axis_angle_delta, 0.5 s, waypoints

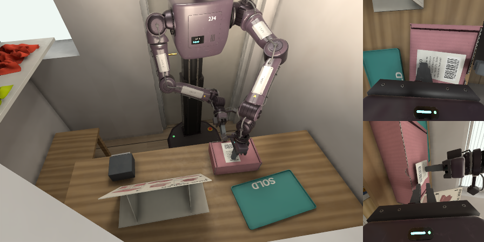R 479 30 117, 92 -12 -37, 37 -4 93, 13. L 594 41 97, 16 -16 -97, -98 13 -18, 0. Base. Camera 1022 -293 946, -65 11 -75, 22 98 -4

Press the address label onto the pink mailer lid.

right position: -1.1 -9.9 0.9; rotation: 0.14 0.99 0.01 15.2; gripper: 2.0
left position: -3.6 0.4 0.4; rotation: 0.46 0.89 0.01 0.2
base: 0.0 0.0 0.0
